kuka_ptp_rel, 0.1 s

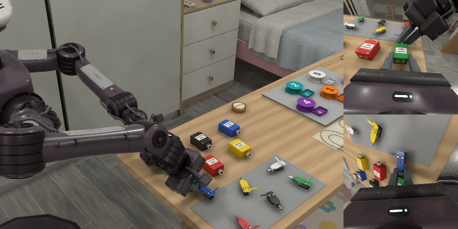R joints 47 129 -58 122 -37 16 3, 384 -509 20, 55 5 -83, -81 -19 -55, 15. L joints 89 -21 -103 70 -10 -5 -84, 380 -441 24, 8 -92 -37, -100 -9 0, 40. Torso joints 464. Camera -225 -1129 803, 54 65 -54, 77 -64 0

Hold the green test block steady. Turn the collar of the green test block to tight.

R: PTP_REL {A1 -2.04, A2 -1.07, A3 3.02, A4 -1.12, A5 -2.94, A6 0.87, A7 0.85}
R: GRIP(10.7)
L: GRIP(34.8)
